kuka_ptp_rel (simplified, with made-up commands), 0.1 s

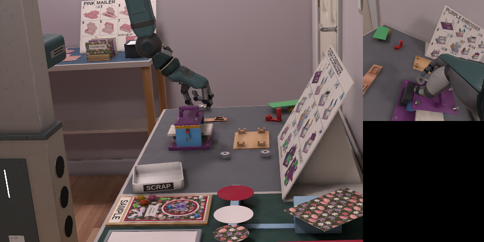R joints 84 48 123 -31 26, 140 -492 95, 27 -6 -96, -24 -97 -1, 22, tips 14 21 124, 16 72 125, 6 44 68. Torso joints 755. Base. Camera -1554 -799 591, 93 20 -30, 19 -98 -8

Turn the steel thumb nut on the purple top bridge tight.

GRIP(22.0)
SET_thumb({thumb_x -1.2, thumb_y 2.7, thumb_z 0.1})
SET_middle({middle_x 0.0, middle_y -0.5, middle_z 1.5})
